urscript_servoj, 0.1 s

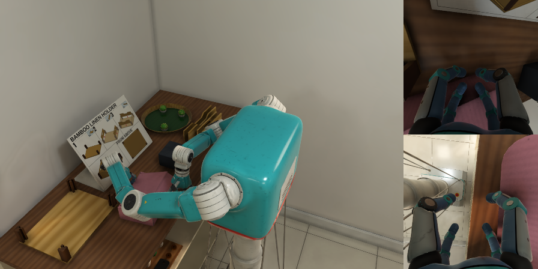R joints 49 14 -64 108 53 -93 127, 302 35 77, -1 22 -97, 79 -59 -14, 68, tips 0 -41 123, 42 0 123, 0 40 123, -42 0 124. L joints 59 14 -43 53 -116 74 -8, 574 48 65, 8 -37 -93, 71 -63 31, 26, tips 0 20 123, 20 0 123, 0 -19 123, -20 0 123. Torso joints 538. Base. Camera -299 986 1261, 37 -71 -60, -89 -45 -2
servoj([0.8621, 0.2419, -1.1193, 1.8772, 0.9255, -1.6205, 2.2193]) # right
rq_move(118) # right
set_thumb([0.000, -0.041, 0.123]) # right
set_index([0.042, 0.000, 0.123]) # right
set_middle([0.000, 0.040, 0.123]) # right
set_ring([-0.042, 0.000, 0.124]) # right
servoj([1.0311, 0.2451, -0.7559, 0.9232, -2.0330, 1.2963, -0.1359]) # left
rq_move(203) # left
set_thumb([0.000, 0.020, 0.123]) # left
set_index([0.020, 0.000, 0.123]) # left
set_middle([0.000, -0.019, 0.123]) # left
set_ring([-0.020, 0.000, 0.123]) # left
set_torso([0.538])
set_base([0.000, 0.000, 0.0000])

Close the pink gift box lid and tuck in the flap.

servoj([0.8944, 0.2417, -1.1050, 1.8426, 0.9546, -1.6105, 2.1977]) # right
rq_move(115) # right
set_index([0.042, 0.000, 0.124]) # right
set_middle([0.000, 0.041, 0.123]) # right
servoj([1.0305, 0.2451, -0.7562, 0.9265, -2.0333, 1.2969, -0.1316]) # left
rq_move(201) # left
set_index([0.019, 0.000, 0.123]) # left
set_middle([0.000, -0.020, 0.124]) # left
set_ring([-0.019, 0.000, 0.124]) # left
set_base([0.000, 0.000, 0.0002])
